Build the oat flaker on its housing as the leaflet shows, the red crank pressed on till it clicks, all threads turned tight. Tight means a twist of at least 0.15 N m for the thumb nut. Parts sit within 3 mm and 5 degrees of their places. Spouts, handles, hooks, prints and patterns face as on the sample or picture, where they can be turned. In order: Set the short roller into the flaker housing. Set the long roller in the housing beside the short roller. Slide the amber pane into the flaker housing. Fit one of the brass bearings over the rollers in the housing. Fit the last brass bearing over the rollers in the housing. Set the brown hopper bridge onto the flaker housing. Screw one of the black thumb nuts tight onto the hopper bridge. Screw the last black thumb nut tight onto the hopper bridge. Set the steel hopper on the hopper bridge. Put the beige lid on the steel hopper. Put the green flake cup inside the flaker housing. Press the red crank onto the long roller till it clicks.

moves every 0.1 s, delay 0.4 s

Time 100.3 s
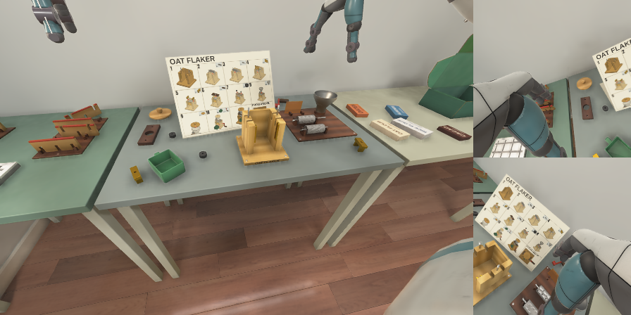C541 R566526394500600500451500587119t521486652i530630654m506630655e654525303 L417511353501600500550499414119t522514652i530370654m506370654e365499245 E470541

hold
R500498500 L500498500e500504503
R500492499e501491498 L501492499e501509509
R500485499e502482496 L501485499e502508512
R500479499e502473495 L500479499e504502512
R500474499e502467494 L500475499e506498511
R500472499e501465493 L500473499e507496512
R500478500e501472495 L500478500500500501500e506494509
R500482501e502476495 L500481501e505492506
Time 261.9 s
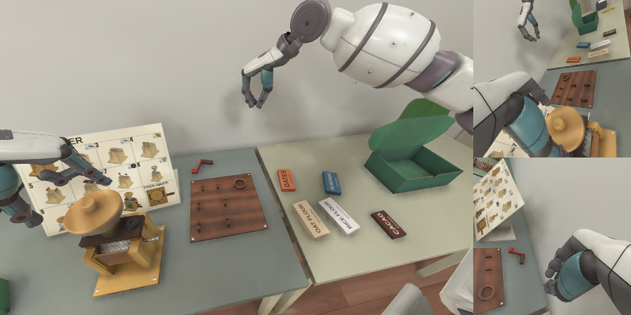C541 R517564392500600502414499551004t521546653i530570654m506571655e635541327 L418567301506600498435502424061t521497654i521386657m508446593e341530187 E470541

L455533494495502496500t500491500i500510500e500515486
L455534495495502496500t500491500i500510500e500514489
L455534495495501496500t500492500i500510500e500512492
Re501499499 L455535494495501496500t500493500i500510500e500511495
L455534494495501496500t500498500i501510500e500510500
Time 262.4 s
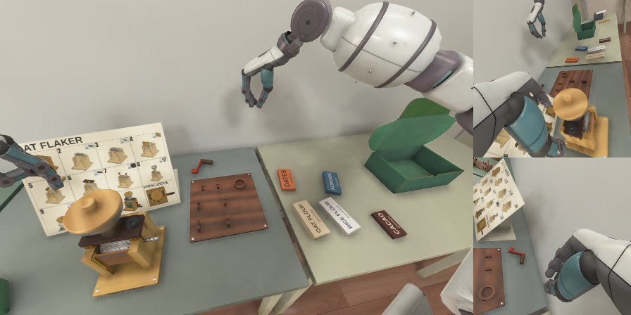C541 R517564392500600502414499551004t521546653i530570654m506571655e635541327 L396572297515598489433502425041t521482653i522395655m508446593e341535179 E470541

L455533494495501496500t500498500i500505500e500509502
L456535494495501496500e499511507
L456534495495501496500t501493499i501507499m500500498e499510510
L456535494495501496500t500499500i500502500m500500501e499511513
L455533494495501497500m500500501e500510514
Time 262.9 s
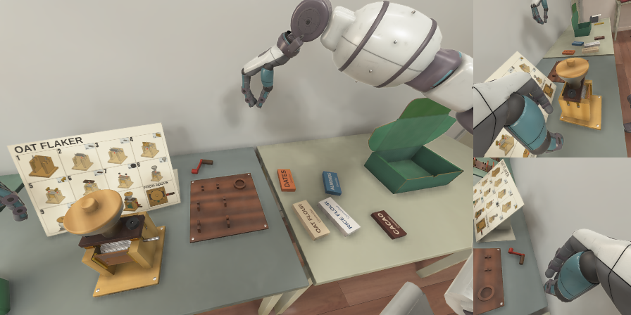C541 R517564392500600502414499551004t521546653i530570654m506571655e635541327 L373590294523595480432501427026t521474654i522410655m508446593e341541177 E470541

L455535494495502497500e500511519
L455534495495502496500e500512524
L457535495495501496500e500513527
L459534494495501497500
L469531493496501498500
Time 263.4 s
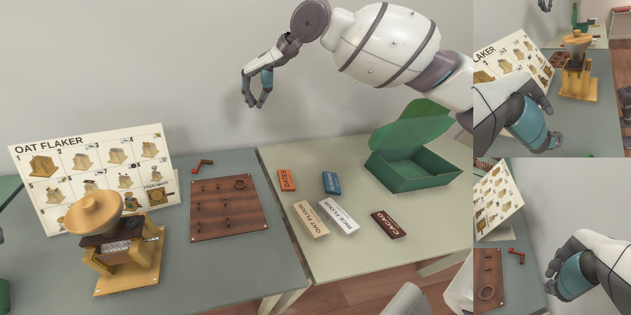C541 R517564392500600502414499551004t521546653i530570654m506571655e635541327 L349609291530591472430501428022t521472653i522412655m509446593e341548184 E470541

L480529493497501499500
L492521494
L499513495499501501500
L502506498
hold
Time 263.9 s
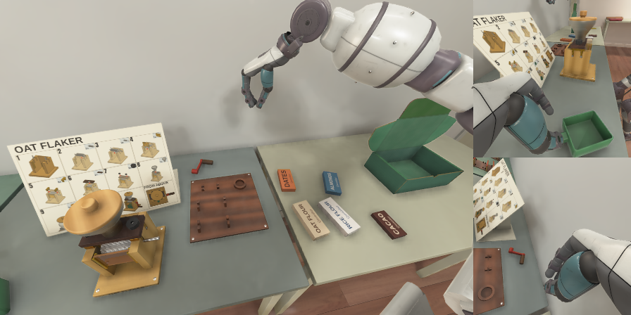C541 R517564392501600502414499551004t521546653i530570654m506571655e635541327 L331625287536586465429501429023t521472654i522412655m509446593e342555196 E470541

hold
L500500500
Lt500498500i500502500
L501502499t500494500i501506500
L503505498
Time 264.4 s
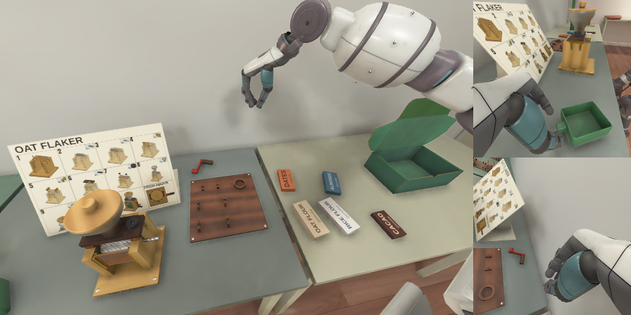C541 R517564392500600502414499551004t521546653i530570654m506571655e635541327 L331629286535586464429500430023t521472654i522412655m509446593e342556196 E470541

L505510496t500495500i501506500
L505514494t500495500i501506500e500501494
L505515494t500496500i501506500
L505512495t500495500i500506500
L504508497t500495500i500505500
L502505498t499495500i500506500
